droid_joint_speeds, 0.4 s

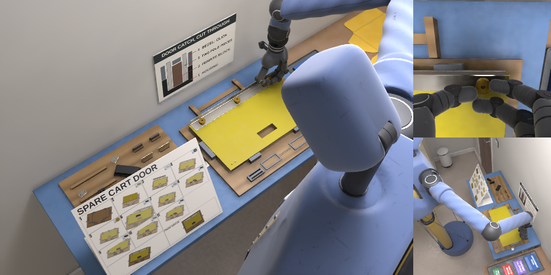R joints 88 77 -121 89 -58 0 -151, 582 -744 35, -1 0 -100, -30 -95 1, 4, tips 0 -19 159, 15 20 160, -15 -4 153. Torso joints 911. Base. Camera 17 407 1402, 36 -46 -81, -79 -62 1

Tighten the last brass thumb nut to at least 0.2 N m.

[-0.06, 0.00, 0.08, 0.00, -0.02, -0.02, 0.59, 1.00, 0.000, 0.003, -0.002, 0.000, -0.002, -0.001, 0.000, -0.003, -0.001, 0.000, 0.000, 0.000, 0.000]
